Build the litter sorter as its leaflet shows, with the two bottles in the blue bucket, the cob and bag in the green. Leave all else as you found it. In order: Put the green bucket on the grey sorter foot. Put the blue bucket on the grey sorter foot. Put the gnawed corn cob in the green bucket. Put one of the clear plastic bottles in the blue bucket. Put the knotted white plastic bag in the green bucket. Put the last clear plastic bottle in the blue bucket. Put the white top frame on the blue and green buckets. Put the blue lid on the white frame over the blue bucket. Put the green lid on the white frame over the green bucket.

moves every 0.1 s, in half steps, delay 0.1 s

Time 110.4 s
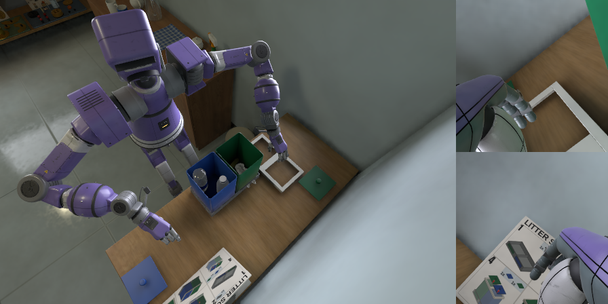C562 R453729277535591477575458450027t515518624i515576625m506543574r490540566e343688309 L567763384501600499439502579058t515490625i521417626m504417625r488416621e535668462

hold
L500498500
hold
L500504500
L499522497501500498500
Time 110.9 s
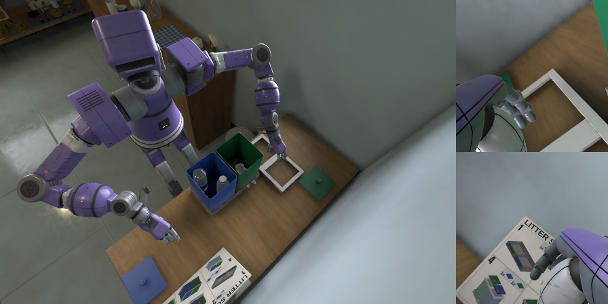C562 R453729277535591477575458450027t515518624i515576625m506543574r490540566e343688309 L567767386500600500438500579058t515490625i521417626m504417625r488416621e536670460

L499544497
L499556497
L501556498t500498500i500502500m500503500r500503500
L500550500t500495500i500505500m500505500r500505500
L499538502m500505500r500505500
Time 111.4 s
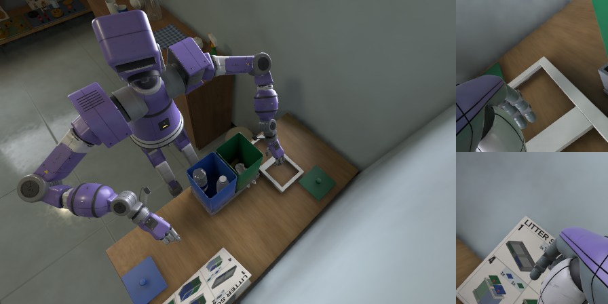C562 R453729277535591477575458450027t515518624i515576625m506543574r490540566e343688309 L567780386500600501439500579055t515489625i521418626m504419625r488418621e537676455

L499522502t500496500i500505500m500504500r500504500
L500508500i500502500m500501500
Lt501490498i500506499m500503499
Lt500496500i500503500m500503500r500504500
Lt500496500i500505500m500505500r500505500
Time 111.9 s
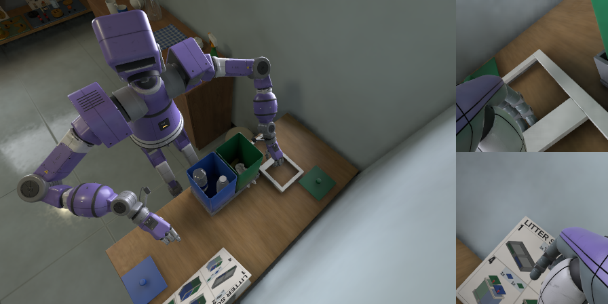C562 R453729277535591477575458450027t515518624i515576625m506543574r490540566e343688309 L566784386500600500438500579039t516480624i521426625m504424625r488423622e537680453

Lt499498500i500504500m500504500r500505500
Lt500496500i500505500m500505500r500505500
Li500501500m500505500r500505500
Lt500497500i500499500m500505500r500505500
Lt500501500i500501500m499500500r500505500
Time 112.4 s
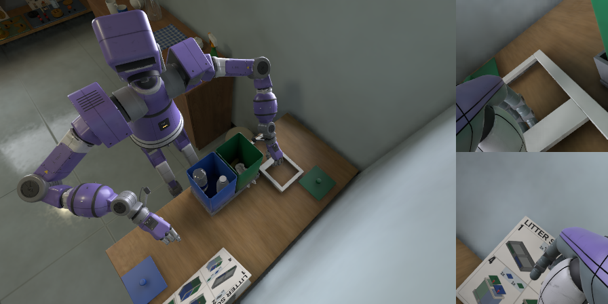C562 R453729277535591477575458450027t515518624i515576625m506543574r490540566e343688309 L566784386500600500438500579031t515477624i521430626m504431625r488431622e537680453

Lt501488498i500508499m500503499r500504500
Lt502476493i500515497m500506498r500503499
Lt503468489i499518495m501509497r500505499
Li499517494
Lt503468488i499519494m501510497
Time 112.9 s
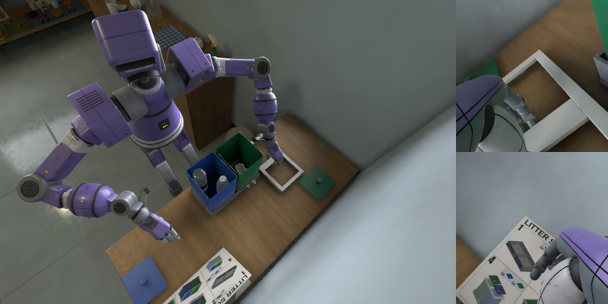C562 R453729277535591477575458450027t515518624i515576625m506543574r490540566e343688309 L566784386500600500439500579027t515474624i521432625m504432625r487433622e537680453

Lm500510497r501506498
hold
hold
L501466498
L501432498
L500406500
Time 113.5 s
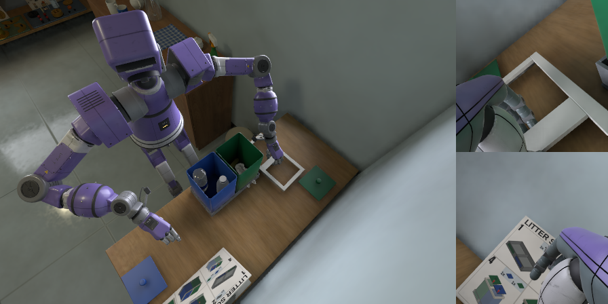C562 R453729277535591477575458450027t515518624i515576625m506543574r490540566e343688309 L567779386501600500439500579027t517474624i520432625m504433625r488435621e537679454

L497396501
L496388498
L496388498t500468488r500503499
L493388496
L491390495500502500500
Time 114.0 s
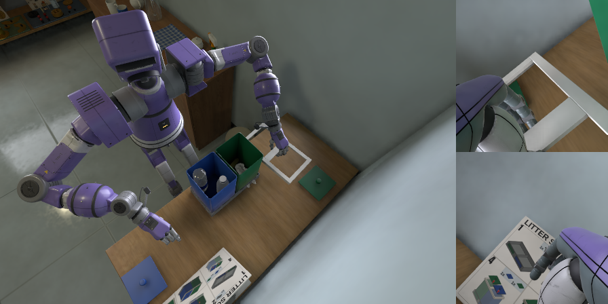C562 R453729277535591477575458450027t515518624i515576625m506543574r490540566e343688309 L566751386501600500438500579027t517474624i520432625m504433625r488435621e533666466

L491390495500508500500
L489390494501516503500
L486392492501524503500
L485396490499530502500
L483402489499534502500
